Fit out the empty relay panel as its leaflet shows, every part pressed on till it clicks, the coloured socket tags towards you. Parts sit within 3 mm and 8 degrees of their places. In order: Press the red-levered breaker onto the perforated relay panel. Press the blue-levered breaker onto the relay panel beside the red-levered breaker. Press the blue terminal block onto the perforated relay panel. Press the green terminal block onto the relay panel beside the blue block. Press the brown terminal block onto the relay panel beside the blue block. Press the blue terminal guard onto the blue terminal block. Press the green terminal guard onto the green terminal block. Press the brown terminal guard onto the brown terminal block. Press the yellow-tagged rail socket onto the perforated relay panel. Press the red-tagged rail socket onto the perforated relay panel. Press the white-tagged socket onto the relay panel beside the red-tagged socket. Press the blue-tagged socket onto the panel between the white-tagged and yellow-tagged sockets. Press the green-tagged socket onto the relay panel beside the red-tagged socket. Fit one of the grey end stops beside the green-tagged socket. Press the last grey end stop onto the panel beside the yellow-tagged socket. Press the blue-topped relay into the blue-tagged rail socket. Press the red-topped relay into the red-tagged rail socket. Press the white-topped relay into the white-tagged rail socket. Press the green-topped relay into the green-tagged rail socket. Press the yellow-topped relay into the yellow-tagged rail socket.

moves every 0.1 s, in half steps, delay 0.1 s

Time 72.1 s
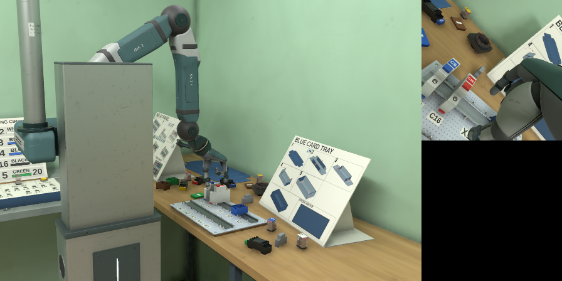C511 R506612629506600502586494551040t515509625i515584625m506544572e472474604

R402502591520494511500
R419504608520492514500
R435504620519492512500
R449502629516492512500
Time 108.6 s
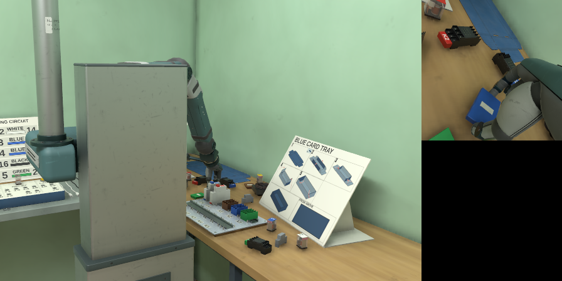C511 R507634682498600502547500588030t514516624i515578625m506544568e473514605

R496402446500504500500m500500497
R510396429499508501500t502523495m500500497
R529406417499512501500
R556432410499516501500
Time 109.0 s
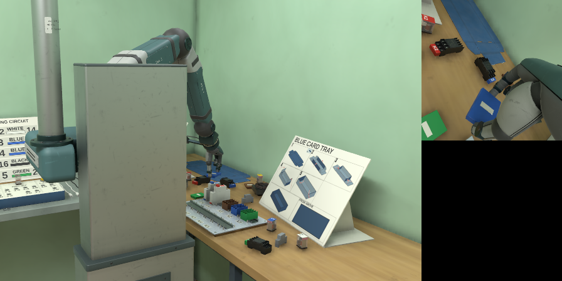C511 R508614669498600502551499586030t514516624i515578625m506544564e473492599

R576462403497520500500i503477496m500501499
R585484396499524501500
R585496391499526501500
R574500382499526501500
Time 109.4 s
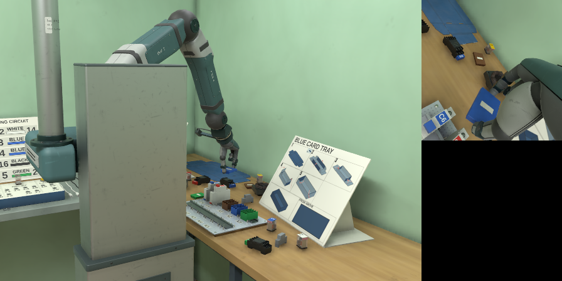C511 R523606648498600502564499577030t514517624i516578626m506545563e479479587

R561500376500524500500
R548502369499524499500
R537506366499524499500
R524528371500524500500
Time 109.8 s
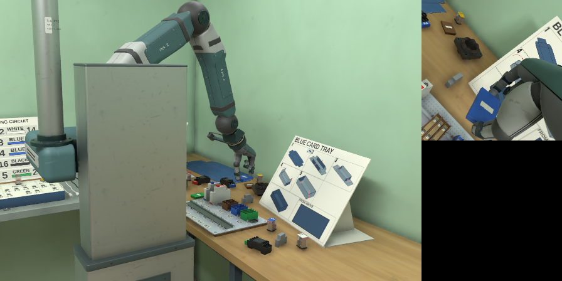C511 R534606622499600503577499563030t514517624i516578626m506545563e487474576

R514550384500522500500
R510566421497514500500
R505570457497506500500
R502546480
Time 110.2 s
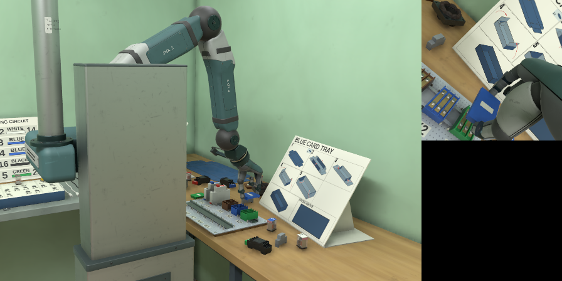C511 R537618601499600503585500553030t514517624i516578626m506545563e496478570

R501516493500502500500
hold
hold
hold
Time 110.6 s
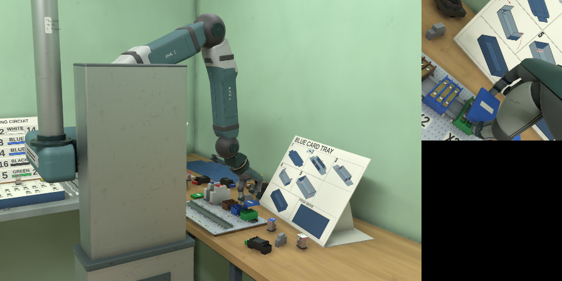C511 R537621600499600503585500552030t514517624i516578626m506545563e499483570

hold
B504500500
Rt503522496i501477495 B516500500
B530500501
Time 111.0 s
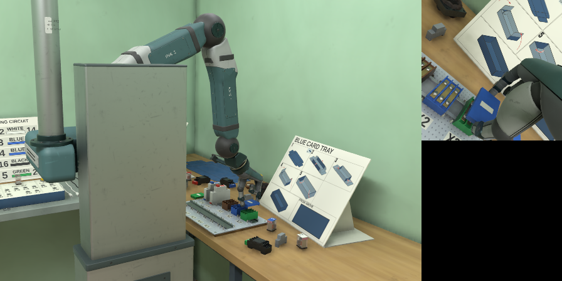C511 R536621601498600503586500552030t514517624i516578626m506545563e499483571

B537500501
B532500501
B517500500
hold
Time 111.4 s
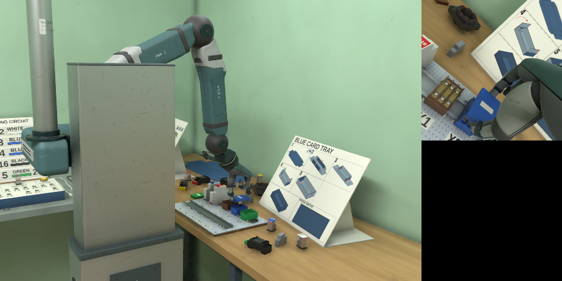C511 R528622614499600502585500552030t516516624i514578625m506545563e492483582

hold
R500500500
hold
hold
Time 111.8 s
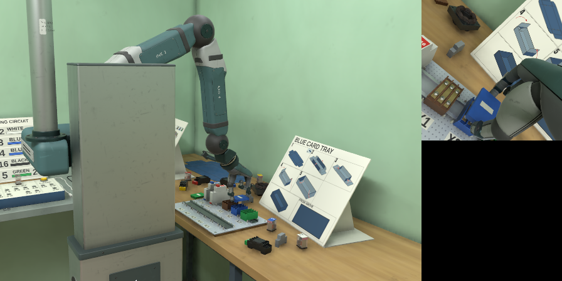C511 R529622613499600502585500552030t516516624i514578625m506545563e491483583

hold
R500504500
R500508500t500522495
R500514500
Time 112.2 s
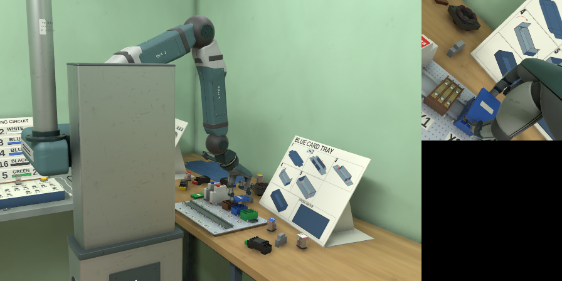C511 R529622613499600503585500552030t516516624i514578625m506545563e491483583

R499518499
R500518500
R501514501
R500512500
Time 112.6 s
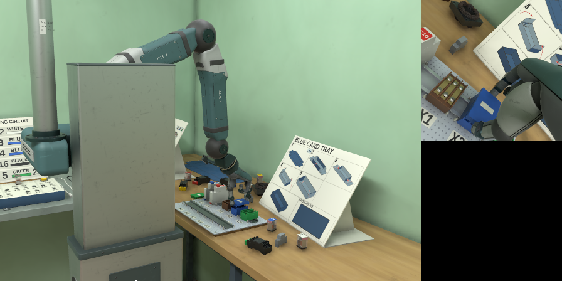C511 R529626613499600502585500552030t515516624i514578625m506545563e493486584

R499512499
R500510500
R500510500
R500512500
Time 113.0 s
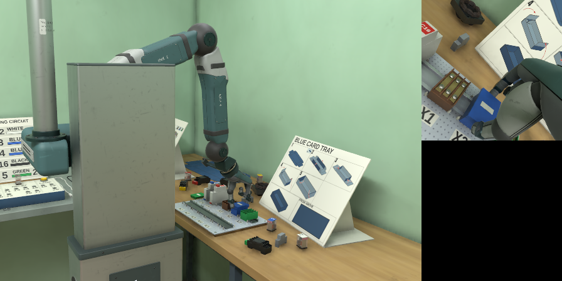C511 R529628613499600502585500552030t515516624i514578625m506545563e494489585

R500514500
R500516500
R499522499500500500500
R499522499
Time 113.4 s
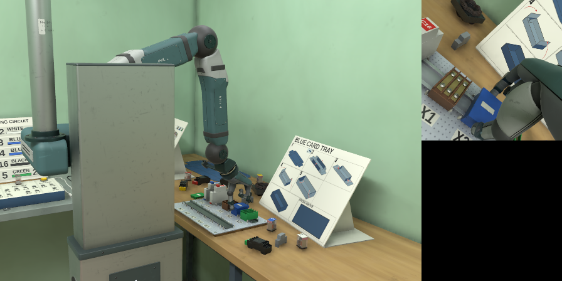C511 R529629613499600503585499552031t514515624i514577625m506545563e494490585

R499516499
R499500499
R499490499
R499490499
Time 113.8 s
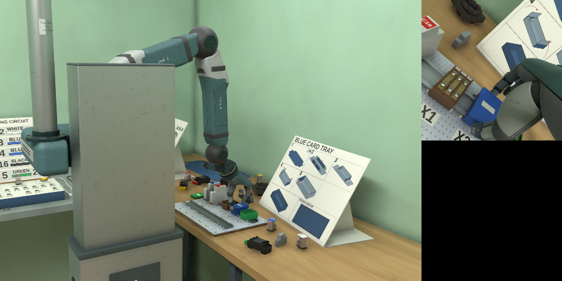C511 R529630613499600503585499552031t514515624i514577625m506545563e494491585

hold
hold
R500494500t501511499i501488499
Rt500499500i500499500
R500478500t500498500i500502500
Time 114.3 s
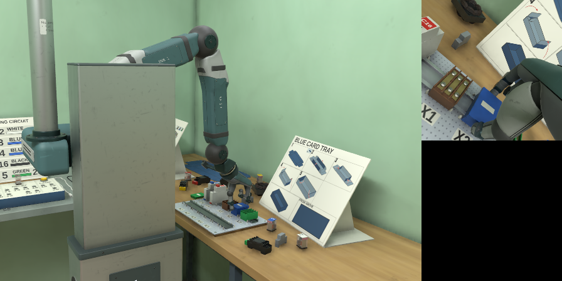C511 R529630613499600503585500552031t515515624i514578625m506545563e494490585

R496458504t500496500i500504500
R482442527506500503500t500491500i500509500m500499503
R466436559509498505500t500493500i500507500m500499506
R444446587511496508500i501504500m500500507
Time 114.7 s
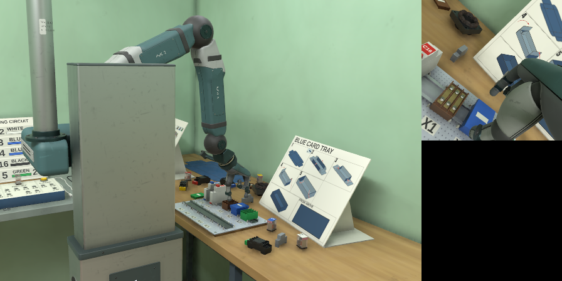C511 R527620617498600506585499552041t514509624i514585626m506544564e490483585

R427460602514496511500m500500506
R426472592514496511500m500500505
R437478575510496510500m500500504
R461488543506498506500
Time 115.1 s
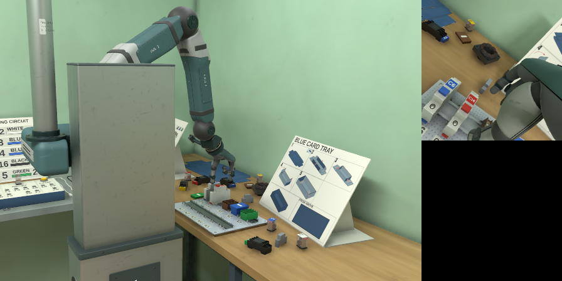C511 R512612637491599514584500554044t515506624i515587626m506544572e479476592

R485496516
Rm500500501
hold
hold
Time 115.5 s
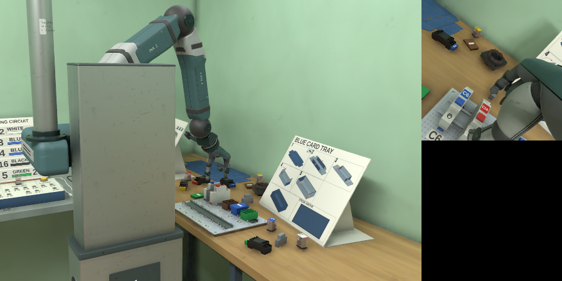C511 R509610640489598516584500555044t515506624i515587626m506544574e476475594

hold
B504500500
B516500500
B532500501
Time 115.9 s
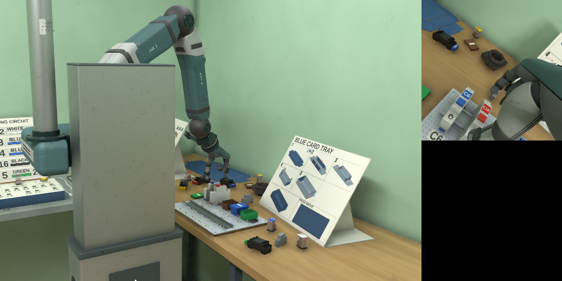C511 R509610641489598516584500555044t515506624i515587626m506544574e475475594

B545500501
B549500501
B545500501
B535500501
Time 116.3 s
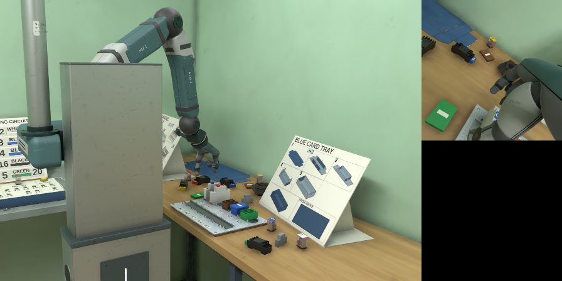C511 R498611658489598516583500555044t515506624i515587626m506544574e466475609

B519500500
hold
hold
hold
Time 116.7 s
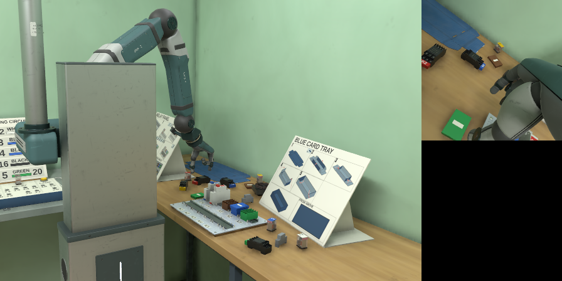C511 R495610664489598516583500555044t515506624i515587626m506544574e461475618

hold
hold
hold
hold
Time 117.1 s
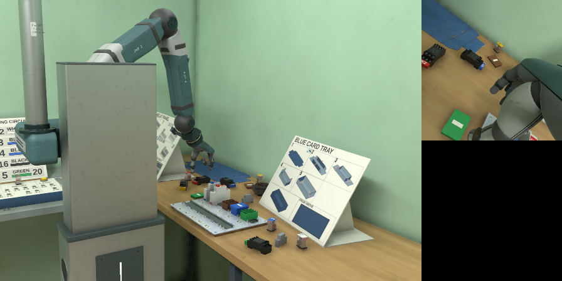C511 R495610664489598516583500555044t515506624i515587626m506544574e461475617

hold
R499506501
R496530504500498500500
R493558510
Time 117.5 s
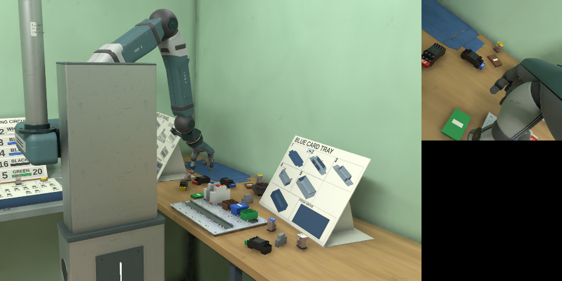C511 R494612664489598516583500555044t515506624i515587626m506544574e461476618

R490576516500496500500
R490582516500496500500
R492574511501496499500
R494562506
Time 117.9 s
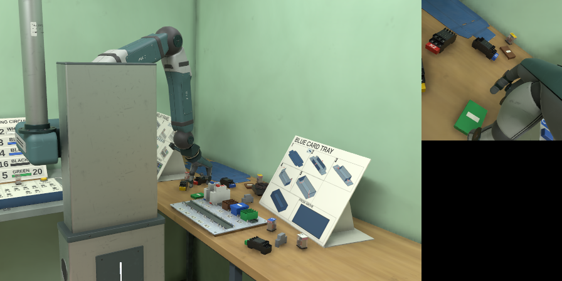C511 R493628667488598515582501558044t515506624i515587626m506544574e465489624

R499546501
R500534500
R500518500
R499506499
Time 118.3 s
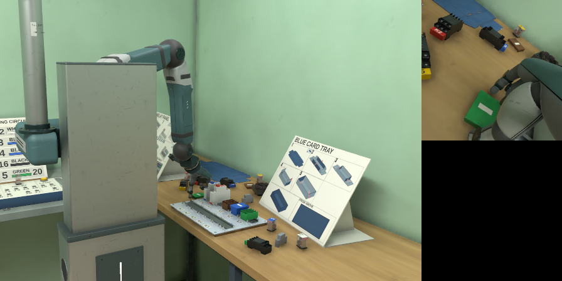C511 R492638668489598516581500558044t515506624i515587626m506544574e467499628

Rt501501500
hold
Rt501505500i500495500
Ri500490500
Rt500505500i500496500
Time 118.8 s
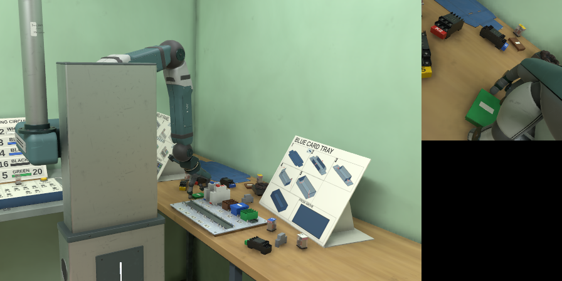C511 R492638667489598516581500558041t515508624i515584626m506544574e467500628

Rt500505500i500495500
hold
Rt500504500
Rt500501500
Rt500502500i500497499m500500498
R500500500499498499500m500500497
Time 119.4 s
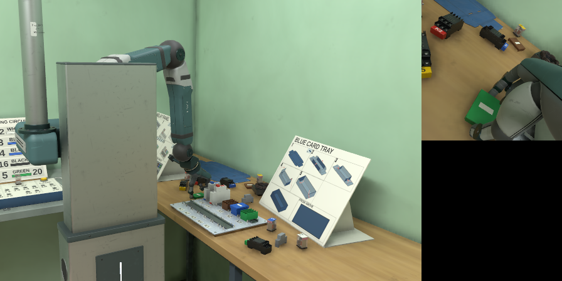C511 R492638668489598516581500558033t515513624i515579626m506544574e467500628

R499500501491486495500t500503500i500497500
R499500504483472486500m500500498
R497500506478458479500
R494500506477450475500
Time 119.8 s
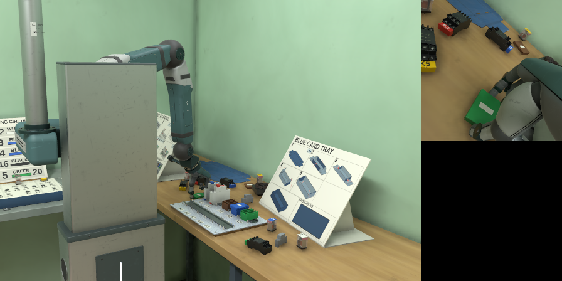C511 R492638668492599509575500567033t516513624i515578625m506544571e466499628

R493500504478448471500
R493502502481448468500
R493502502484452468500
R492502500487454468500
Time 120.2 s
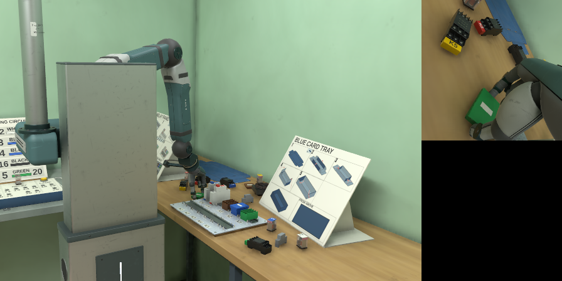C511 R492638668514599493544500590033t515513624i515578626m506544571e464499629

R492504500492462470500
R494502500497478480500
R503502500504512510500
R507500501509542534500
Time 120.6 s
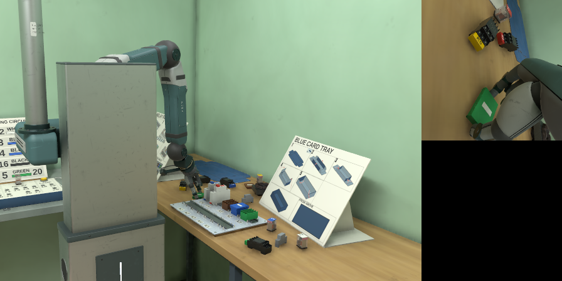C511 R491638668536593494518500598033t515513624i515578626m506544571e463500631

R506500500508536530500
hold
hold
hold
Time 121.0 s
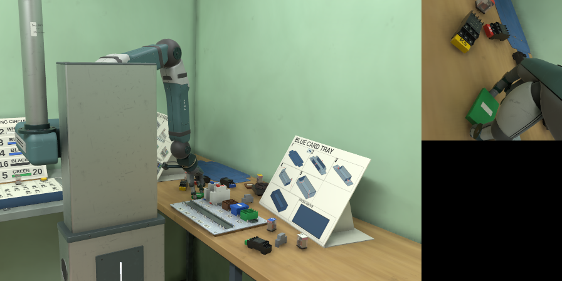C511 R492637668518598493538500592033t515513624i515578626m506544571e464499630

Rt500508499i501492499
R500496500t501515498i502485497m500500498
R501476499t501522496i502478495m500500497
R503450497m500500497
R505420491500502500500t501523496i502478495m500500497
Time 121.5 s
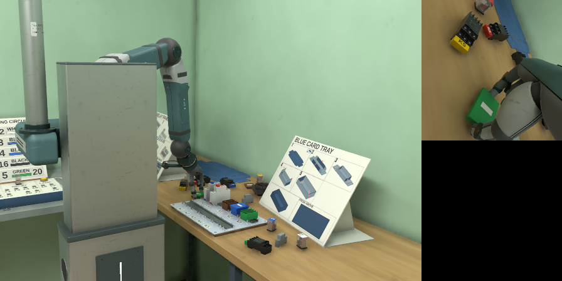C511 R492636668518598492538500592031t515514624i515576625m506544569e463497629

R511398483500506500500t502523496m500500497
R523394461500510500500m500500497
R536406437499516501500
R545436413499520501500m500501498
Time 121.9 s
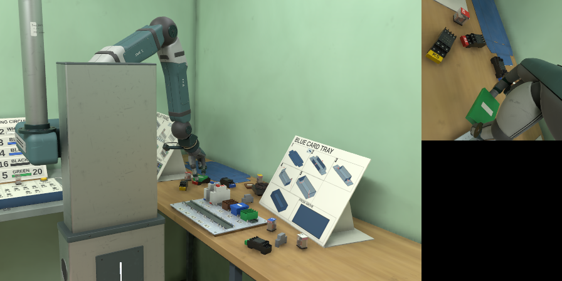C511 R494616663518598492542499591031t515514624i515576625m506544565e461479621

R552466394500526500500
R559486384500528500500
R563496383499530499500
R570500387497530500500
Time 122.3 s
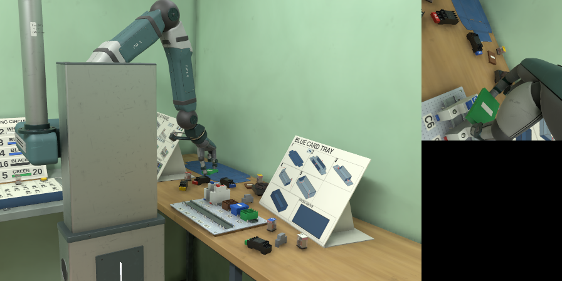C511 R504606643516598489558499581031t515514624i515576625m506545563e464469607

R580502391497532500500
R589502397499532499500
R593508401499530499500
R585524407499526499500
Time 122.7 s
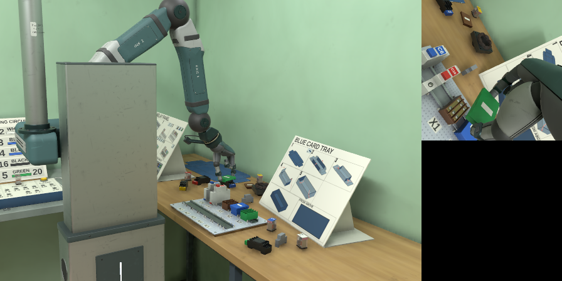C511 R520606620513598486575500566031t515514624i515576625m506545563e473469595

R572542417499522499500
R550558437499516499500
R530566460499510499500
R515562479
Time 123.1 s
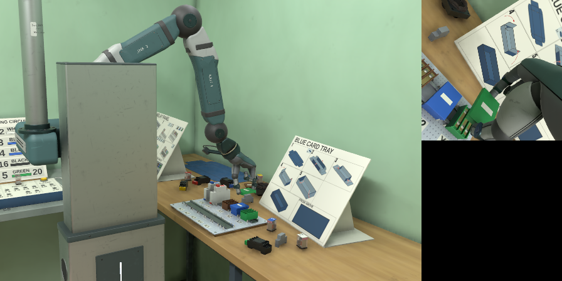C511 R534614604510598484585500553031t515514624i515576625m506545563e483477586

R505548491
R501526496
hold
hold
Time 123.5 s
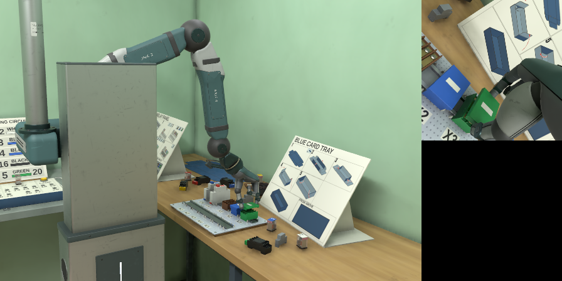C511 R537624601510598483586500551031t515514624i515576625m506545563e488486586

hold
R499508501500502500500
R499514501
R500514500
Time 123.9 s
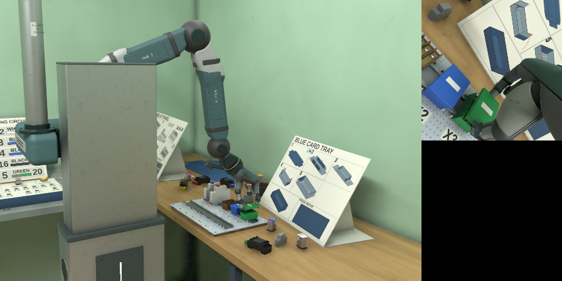C511 R536625601510598483586500551031t515514624i515576625m506545563e489487586

R501510501500500500500
R500510500
R500510500
R500512500
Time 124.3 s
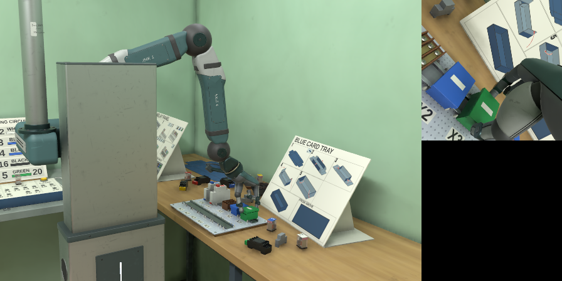C511 R536628601510598483586500551031t515514624i515576625m506545563e490489587

R500514500
R499516501
R499522501
hold
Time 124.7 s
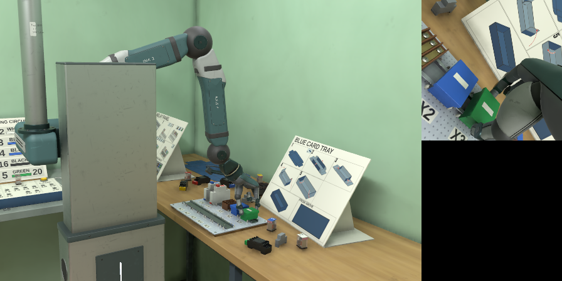C511 R537629601510598483586499551031t514514624i515576625m506545563e490491587

hold
R499500499
R499488499
R499490501
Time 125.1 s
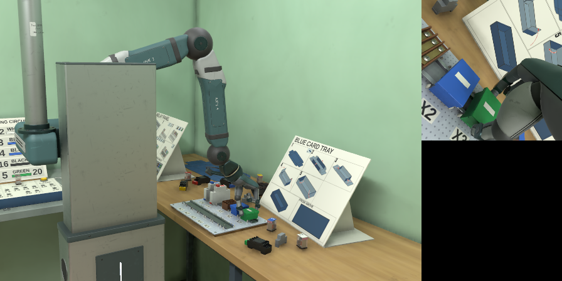C511 R537630601510598483586500551031t515514624i515576625m506545563e490492587

hold
hold
hold
R500494500t500511499i501488499
Rt500501500i500500501
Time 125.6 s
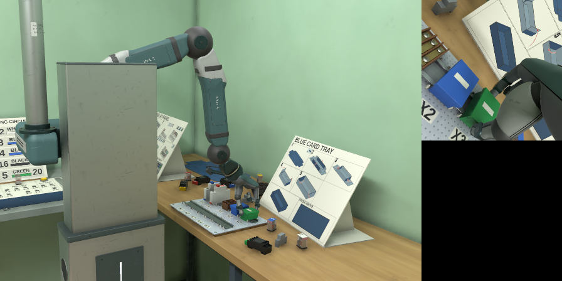C511 R536630601510598483586500551031t515514624i515576625m506545563e490491587

R500478500t500498500i500502500
R500462500t500496500i500504500
R499456499t500493500i500508499m500499503
R499460499t500494500m500499506
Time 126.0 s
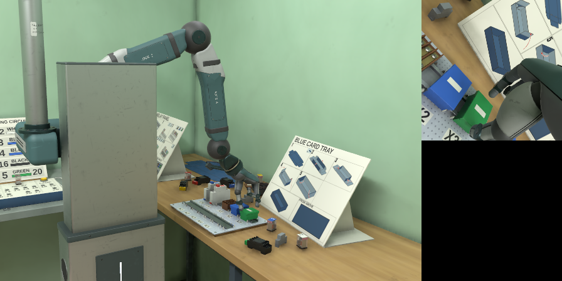C511 R537624601510598483586500551036t515511624i515580626m506545564e489487586

R500476500t500497500m500500506
Rm500500506
Rm500500505
hold
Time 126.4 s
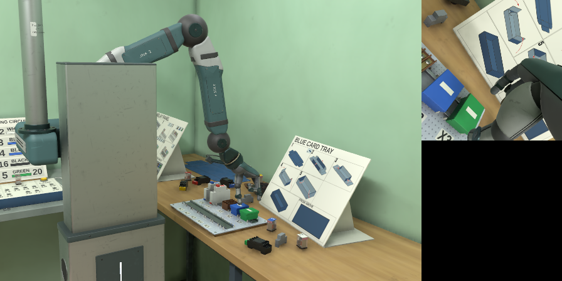C511 R536620601510598483586500551043t515507624i515586625m506544571e486482586

R501498504501502501500t500505500i500495501m500500502
R512494528507504501500t500504500
R525488558513508501500t500504500
R536484590520510502500t501501500
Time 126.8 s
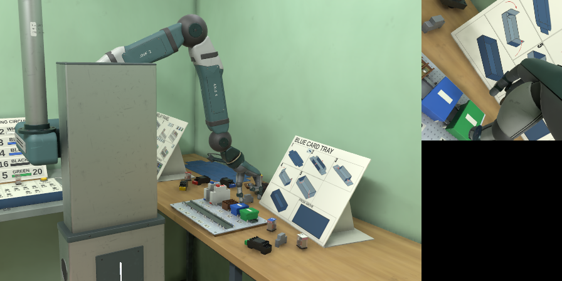C511 R538619606509599487587499549038t515510624i515582626m506544574e486482587

R539480612524512504500t501508500i501492499m500500499
R533478624527514507500t501503500i501496499m500499500
R525478624527514507500t500501500i500501500m500500501
R516482610523510505500m500500501
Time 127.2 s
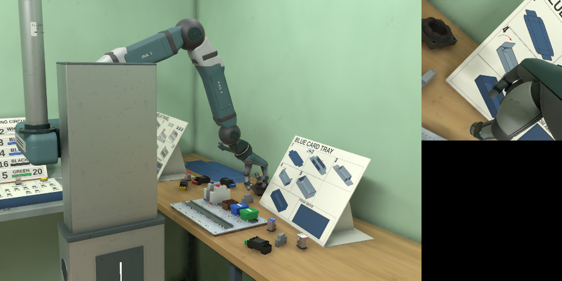C511 R546615630504600504592494540030t516515624i515576625m506543574e484484595

R510486588517508505500
R504492551
Rt500499500
R499498504501500499500
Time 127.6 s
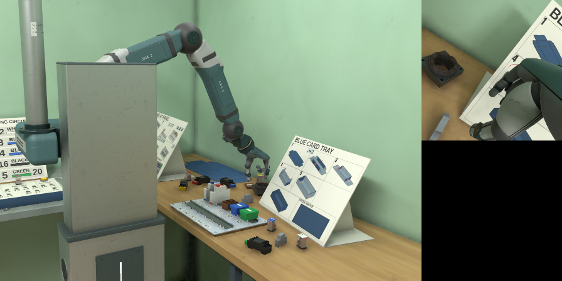C511 R548612646501599514594494535033t515513624i515580626m506544574e482487602

R499500501
B501500500
B510500500
B524500499
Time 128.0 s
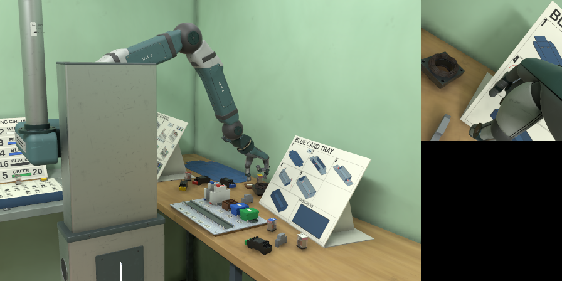C511 R548612646502599514594493535034t515513625i515580626m506544574e482487603

B539500499
B547500499
B546500499
B537500499
